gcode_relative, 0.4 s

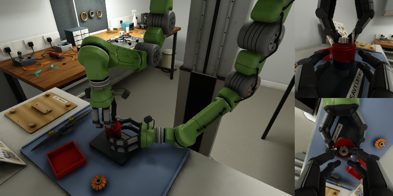R 477 -167 134, -1 0 -100, 87 49 -1, 22, tips 18 -19 147, 18 20 147, -18 16 146, -18 -16 146. L 465 -146 75, 51 -86 0, -86 -51 0, 71, tips 19 44 147, 18 -44 147, -18 -44 147, -18 44 147. Base. Camera 784 212 549, -69 -46 -56, -56 83 0

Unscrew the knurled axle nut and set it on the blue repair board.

T1 G91 G1 X4.9 Y3.4 Z-0.7 A0.2 B-0.1 C20.8 S3.9
T1 M100 (thumb) 0.0 18.0 -6.9
T1 M100 (index) 0.0 -22.9 -10.0
T1 M100 (middle) 0.0 -18.7 -10.3
T1 M100 (ring) 0.0 20.7 -10.3
T2 G91 G1 X0.0 Y0.0 Z0.0 A0.0 B0.0 C0.0 S72.3
